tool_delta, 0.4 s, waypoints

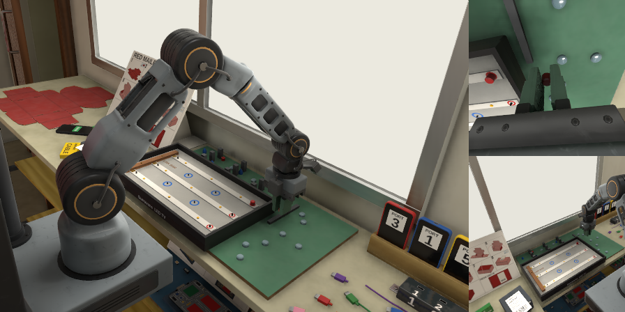R 163 615 898, 1 100 0, 70 -1 -72, 13. Base. Camera 698, 3 47 88, 100 -6 0

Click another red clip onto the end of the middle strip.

R435427503500500500488 B500500500
